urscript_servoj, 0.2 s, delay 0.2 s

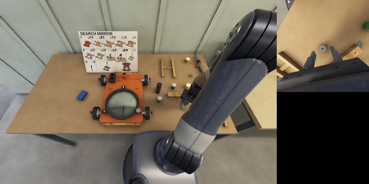R joints 28 34 116 0 31 2, 342 -151 50, -1 1 -100, 50 87 0, 50. Torso joints 463. Base. Head 0 57. Camera 10 153 716, 54 0 -84, 0 -100 0
servoj([0.4909, 0.5887, 2.0193, 0.0007, 0.5459, 0.0280])
rq_move(139)
set_torso([0.463])
set_base([0.000, 0.000, 0.0000])
set_head([-0.0006, 0.9956])

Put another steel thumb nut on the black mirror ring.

servoj([0.4998, 0.6741, 2.0261, 0.0100, 0.4462, 0.0106])
set_base([0.000, 0.000, 0.0001])
